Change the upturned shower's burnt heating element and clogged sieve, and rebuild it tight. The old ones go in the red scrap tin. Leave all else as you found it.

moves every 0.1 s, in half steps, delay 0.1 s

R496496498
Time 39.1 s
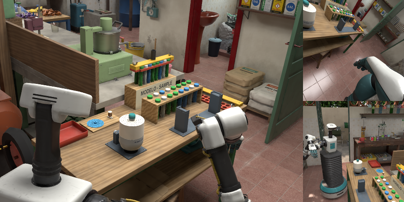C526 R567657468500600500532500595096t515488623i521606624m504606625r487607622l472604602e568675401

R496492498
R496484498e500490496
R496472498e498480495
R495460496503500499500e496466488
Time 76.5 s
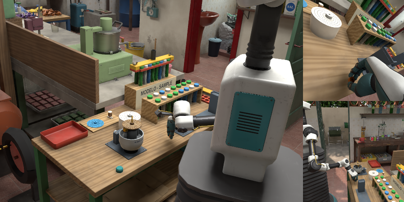C526 R537716590500600500494500600009t515536624i523560625m507560625r490542556l478542551e613653534

R498530499500506500500t500501500i500499500m500499500
R498510499t500498500i500502500m500502500
R498500499t500496500i500504500m500504500
Rt500493500i500506500m500506500r500499502l500499501
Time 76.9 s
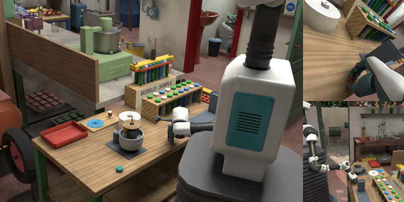C526 R537720590500600500497500600013t515534625i524562625m507562625r490542556l478542551e611655531

Rt500493500i500505500m500506500r500499504l500498504
Rt500496500i500502500m500502500l500499503
Rr500499506l501499505
Rr500499505l500500503
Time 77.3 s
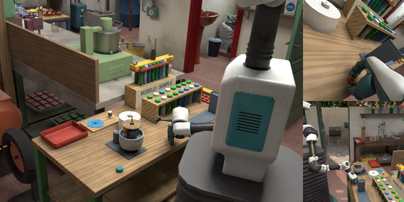C526 R537720590500600500497500600024t515528624i524567625m507567625r490541560l478540554e610656531

Rr500499505l500500503
R496498498r500500502l500500502
Rr500500502
hold
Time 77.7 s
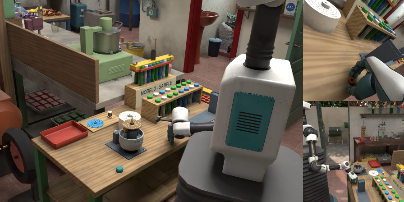C526 R537720590500600500497500600024t515528624i524566625m507567625r490540565l478540558e610656530

Rl501500501
hold
R499494497l500499501
R495468496
R488436493
R461406484
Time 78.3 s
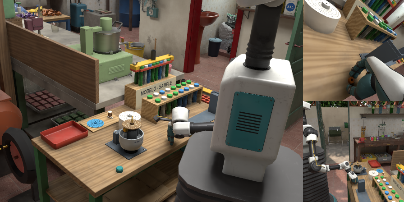C526 R537717589500600500497500600024t515528624i524566625m507567625r490540566l478539560e611654533

R435396473498500499500
R409398464
R395406456
R385416452498500499500
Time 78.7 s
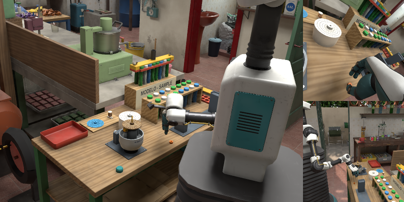C526 R524698584500600499497501600024t515528624i524566625m507567625r490540566l478539560e598659532

R384424452
R382432451
R384440450
R401454457
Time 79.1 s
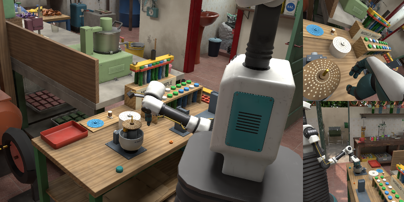C526 R505685576500600499497501600024t515528624i524566625m507567625r490540566l478539560e575666522

R423472466500500500500
R456502480
R484528491t500505500i500495500m500495500
R501530498
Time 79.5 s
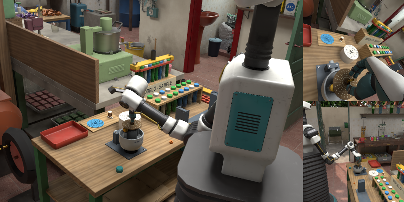C526 R488680570500600498497502600024t515528624i524566625m507567625r490540566l478539560e554665512

R503516499t500505500i500494500m500495500
R501502498t500505500i500494500m500495500
R502500496t500505500i500494500m500495500
Rt500499500i500494500m499500500
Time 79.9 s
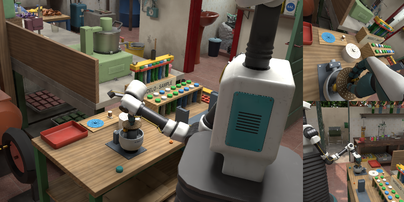C526 R488684570500600499497501600012t515533625i524559626m507561626r490540566l478539560e556666511

Rt500504499i500498499m500498499
Rt501510497i499497498m500496498r500500498l501500499
R502490496t501515495i499496497m500493497r500500497l501501497
R502470496t501515495i499495498r500500497
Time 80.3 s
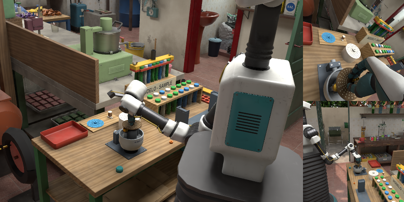C526 R488684570500600499497501600011t515533625i524557625m507560625r490540566l478539559e556666511

R501442498t500511497i499496499r500500497l501500497
R501420498t500508498m499494498r500500497l501500498
R492418499500494500500i499497499r500500497l500500498
R472436495500482500500t500509497r500500497l500500498
